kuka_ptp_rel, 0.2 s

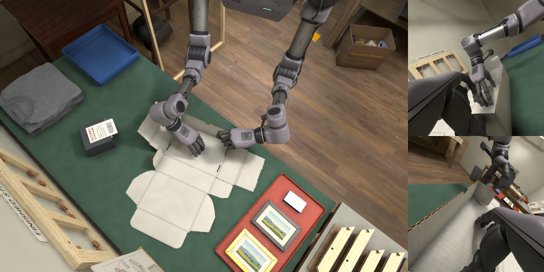R joints 28 -11 76 28 -97 -77, 541 -80 15, 2 2 -100, 7 100 2, 96, tips 16 -9 123, 26 106 124, 5 108 125, -16 106 122, -39 101 104. L joints 12 -1 102 59 -81 -55, 512 67 80, 14 -48 -87, -38 78 -49, 34, tips 15 -12 111, 24 -79 112, 5 -44 74, -11 -40 66, -27 -38 60. Torso joints 478. Base. Camera 965 110 1047, -41 -13 -90, -35 94 3

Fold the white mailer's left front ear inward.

R: PTP_REL {A1 -0.05, A2 -0.02, A3 0.04, A4 -0.01, A5 -0.01, A6 0.00}
R: GRIP(86.0)
L: PTP_REL {A1 1.61, A2 -1.77, A3 -3.49, A4 4.27, A5 -3.94, A6 -5.18}
L: GRIP(32.7)
L: SET_thumb({thumb_x -0.1, thumb_y -1.2, thumb_z 0.4})
